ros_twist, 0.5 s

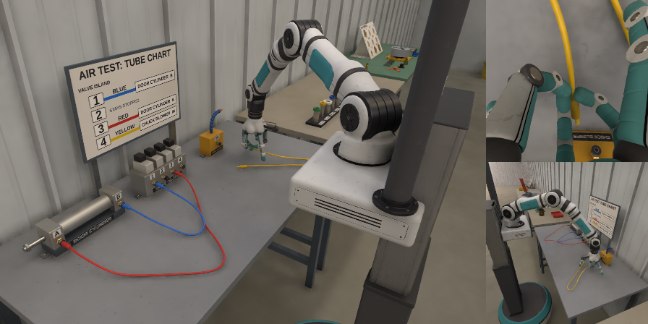R 583 -371 42, 0 0 -100, 79 61 0, 2, tips 0 -5 133, 90 -29 145, 10 11 134, -7 3 134, -97 -31 142. Base. Camera -104 882 771, 44 -75 -49, -85 -52 3

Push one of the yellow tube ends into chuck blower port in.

twist: {linear: {x: 0.010, y: 0.084, z: 0.022}, angular: {x: 0.01, y: 0.00, z: -0.45}}
gripper: {position: 0.000}
thumb: {thumb_x: 0.000, thumb_y: 0.005, thumb_z: -0.004}
index: {index_x: 0.000, index_y: 0.000, index_z: 0.000}
middle: {middle_x: -0.002, middle_y: -0.002, middle_z: -0.003}
ring: {ring_x: 0.001, ring_y: -0.004, ring_z: -0.004}
little: {little_x: 0.000, little_y: 0.000, little_z: 0.000}
cmd_vel: {linear: {x: 0.000, y: 0.000}, angular: {z: 0.000}}
